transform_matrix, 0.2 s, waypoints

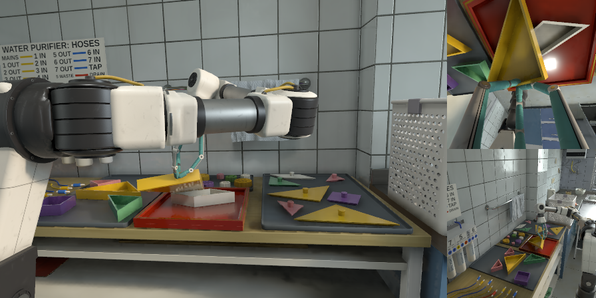R 430 -228 124, -22 23 -95, -73 -69 0, 3, tips 0 -8 199, -6 4 195, -9 -1 199. Base. Camera -361 -464 324, 98 13 -15, 12 -99 -4
matrix: 0.648 -0.728 -0.224 0.430 -0.689 -0.686 0.233 -0.228 -0.323 0.003 -0.946 0.124; gripper: 0.003; thumb: 0.000 -0.008 0.199; index: -0.006 0.004 0.195; middle: -0.009 -0.001 0.199
base: 0.000 0.000 0.000

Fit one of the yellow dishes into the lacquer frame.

matrix: 0.656 -0.727 -0.203 0.429 -0.684 -0.686 0.249 -0.229 -0.320 -0.025 -0.947 0.122; gripper: 0.046; thumb: -0.001 0.022 0.185; index: -0.026 -0.022 0.179; middle: 0.029 -0.017 0.178
